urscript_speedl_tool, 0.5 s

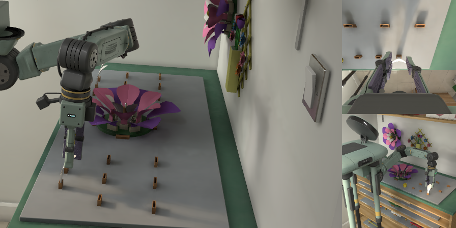R -189 597 1130, -6 100 -1, 0 -1 -100, 35. Base. Camera 695, 3 39 92, 100 -8 0

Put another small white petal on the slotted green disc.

speedl(in_tool([0.000, 0.000, -0.007, 0.00, 0.00, 0.00]), a=5)
rq_move(181)
set_base([0.000, 0.000, 0.000])
